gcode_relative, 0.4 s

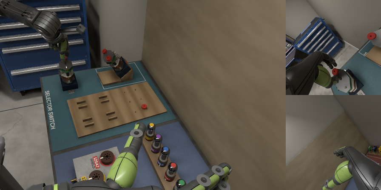R 449 -292 436, 82 55 -14, 57 -82 6, 96, tips 15 -12 123, 21 106 124, 4 106 125, -13 107 122, -28 104 102. L 364 411 127, 0 0 -100, -21 -98 0, 28, tips 15 -25 124, 24 -68 125, 6 -69 126, -10 -40 66, -22 -39 59. Base. Camera 328 -418 684, 32 65 -69, 92 -37 9

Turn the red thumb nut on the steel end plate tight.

T1 G91 G1 X-0.9 Y0.4 Z0.4
T2 G91 G1 X-0.5 Y-0.2 Z0.3 A0.0 B-0.2 C0.2 S26.4
T2 M100 (thumb) 0.0 -1.5 0.0
T2 M100 (index) -0.6 1.3 -0.2
T2 M100 (middle) 0.0 1.9 0.0
